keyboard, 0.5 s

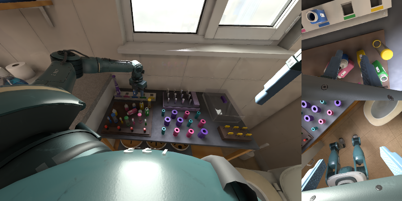R 267 137 105, 0 100 0, 85 0 -53, 110. L -82 492 527, 0 100 2, 84 1 -54, 37. Base. Head 32 47. Camera 604, 0 73 69, 100 0 0

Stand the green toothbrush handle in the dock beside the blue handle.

L> d45 r1 s87 e25
